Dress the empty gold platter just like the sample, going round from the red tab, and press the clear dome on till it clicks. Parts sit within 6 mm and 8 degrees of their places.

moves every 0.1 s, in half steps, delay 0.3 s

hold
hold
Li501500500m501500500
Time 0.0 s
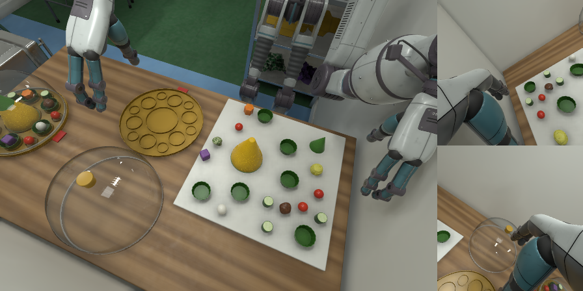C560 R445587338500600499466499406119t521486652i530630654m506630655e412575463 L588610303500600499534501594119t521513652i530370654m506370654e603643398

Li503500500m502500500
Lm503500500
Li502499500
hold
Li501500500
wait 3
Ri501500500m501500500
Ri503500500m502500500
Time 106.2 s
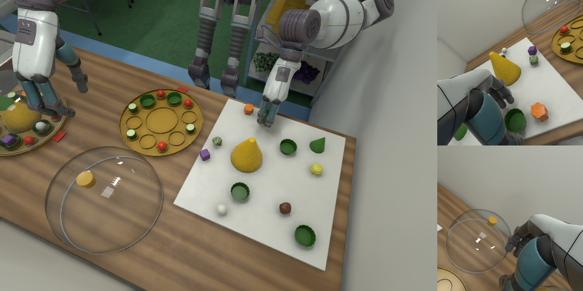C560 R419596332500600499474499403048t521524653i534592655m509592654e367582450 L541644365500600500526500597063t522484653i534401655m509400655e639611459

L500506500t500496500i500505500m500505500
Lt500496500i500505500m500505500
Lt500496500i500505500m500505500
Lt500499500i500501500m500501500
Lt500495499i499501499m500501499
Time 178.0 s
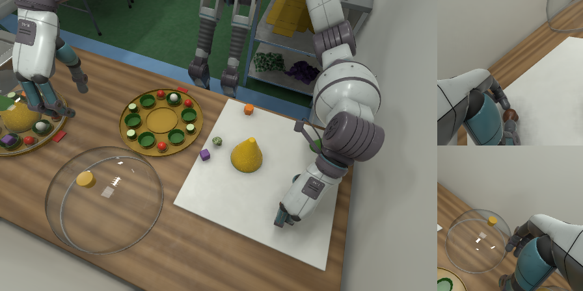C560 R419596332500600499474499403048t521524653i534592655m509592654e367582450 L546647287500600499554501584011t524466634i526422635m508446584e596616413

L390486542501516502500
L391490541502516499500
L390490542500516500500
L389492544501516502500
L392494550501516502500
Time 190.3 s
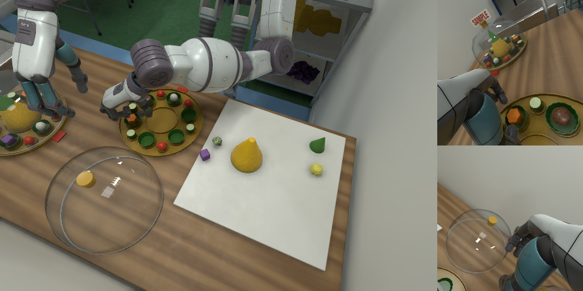C560 R419596332500600499474499403048t521524653i534592655m509592654e367582450 L433643355500600499599500512030t525476633i524406635m509445588e549628411

L608488469e575496511
L611494470500496500500e576494512
L611498470502496499500
L611502470502494499500
L611506470502494499500
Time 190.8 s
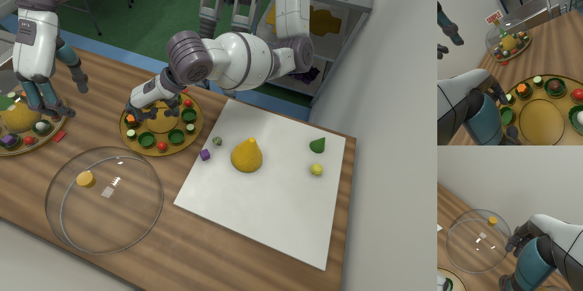C560 R419596332500600499474499403048t521524653i534592655m509592654e367582450 L457636348499600499599501516029t525476634i525407635m509446593e566627412

L611510470499494498500
L604520471499496498500
L595530475500496500500
L572540480502496499500
L542544488
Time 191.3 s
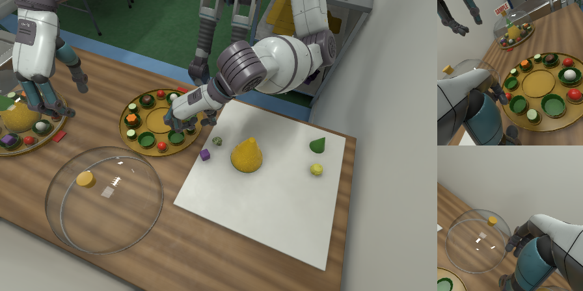C560 R419596332500600499474499403048t521524653i534592655m509592654e367582450 L485637340500600499598501520029t525476634i525407635m509446593e586624416

L516536495
hold
hold
L500500500
hold
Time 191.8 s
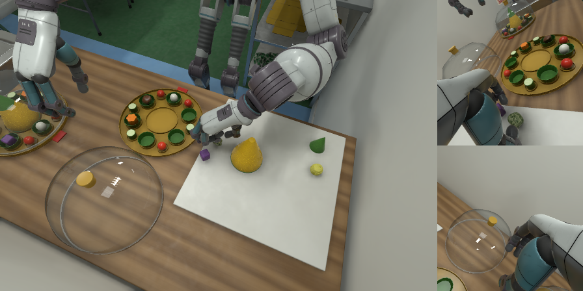C560 R419596332500600499474499403048t521524653i534592655m509592654e367582450 L500646336500600500597500523029t525476634i525407635m509446593e595624421

hold
hold
L500510500t499497500i500504500
L501520502t499496500i500505500
L501524502i501505500
L500518500t500496500i500505500
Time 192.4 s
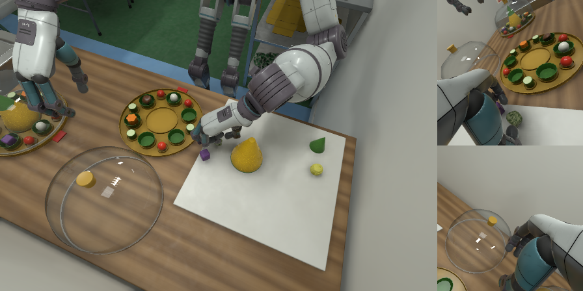C560 R419596332500600499474499403048t521524653i534592655m509592654e367582450 L500646336500600500597500523029t525476634i525407635m509446593e595624421

L499510498i500505500
Lt500497500i500505500
L500502500t500497500i500505500
Lt500497500i500505500
Lt500497500i501505500
